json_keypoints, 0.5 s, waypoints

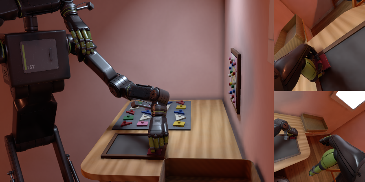R 420 75 1197, 0 0 -100, 100 0 0, 96, tips 15 -12 123, 21 106 124, 4 106 125, -13 107 122, -28 104 102. L 623 243 794, -1 0 -100, -72 69 1, 2, tips 18 -33 106, 19 -57 108, 6 -44 67, -10 -42 60, -21 -41 54. Base. Camera 1556 -438 1311, -81 54 -23, 56 83 -6
{"right": {"points": [420.3, 75.7, 1317.3, 362.1, 75.4, 1197.4, 478.1, 75.5, 1197.2], "thumb": [14.9, -12.0, 123.1], "index": [21.1, 105.6, 124.2], "middle": [3.9, 106.3, 125.3], "ring": [-12.6, 106.7, 121.6], "little": [-28.2, 104.3, 102.2]}, "left": {"points": [624.3, 242.8, 914.5, 615.4, 251.1, 794.6, 631.4, 235.6, 794.4], "thumb": [18.0, -33.3, 106.4], "index": [18.9, -57.4, 108.5], "middle": [6.4, -43.8, 67.1], "ring": [-10.0, -41.8, 59.5], "little": [-21.1, -40.6, 53.8]}, "base": [0.0, 0.0, 0.000]}

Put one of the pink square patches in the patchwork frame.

{"right": {"points": [420.3, 75.6, 1317.2, 362.2, 75.4, 1197.2, 478.2, 75.5, 1197.2]}, "left": {"points": [624.7, 242.4, 913.0, 612.6, 253.7, 793.1, 634.9, 232.3, 792.8], "thumb": [17.6, -25.7, 107.3], "index": [18.3, -65.0, 108.4], "middle": [6.4, -43.8, 67.2], "ring": [-10.1, -41.8, 59.5], "little": [-20.9, -40.6, 54.3]}, "base": [0.1, -0.1, 0.000]}
